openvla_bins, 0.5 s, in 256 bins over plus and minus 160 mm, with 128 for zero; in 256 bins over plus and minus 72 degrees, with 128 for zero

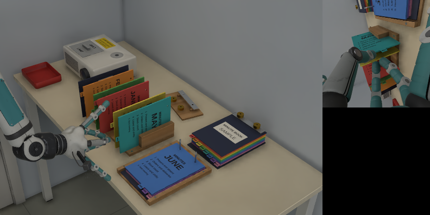R -178 100 1408, 72 -4 69, -70 -2 72, 12, tips 0 -14 146, 113 -37 129, 8 12 147, -8 11 147, -113 -37 129. Base. Camera 1756, 1 -82 -57

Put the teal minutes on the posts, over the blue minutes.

135 114 151 151 112 144 20 128 128 128 128 128 128 128 128 128 128 128 128 128 128 128 128 128 128
